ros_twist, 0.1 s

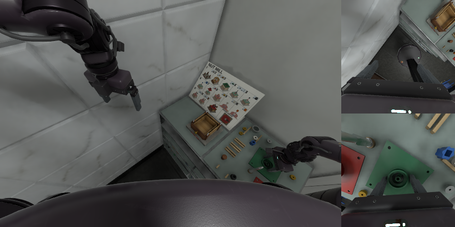R 257 -567 31, 0 0 -100, 97 -25 -1, 65. L 394 147 441, 0 0 -100, -34 -94 0, 110. Base. Camera 127 -6 745, 58 -2 -82, -4 -100 0

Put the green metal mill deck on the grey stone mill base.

right_twist: {linear: {x: 0.000, y: 0.001, z: -0.003}, angular: {x: -0.08, y: 0.01, z: 0.00}}
right_gripper: {position: 0.025}
left_twist: {linear: {x: 0.000, y: 0.000, z: 0.000}, angular: {x: 0.00, y: 0.00, z: 0.00}}
left_gripper: {position: 0.110}
cmd_vel: {linear: {x: 0.000, y: 0.000}, angular: {z: 0.00}}
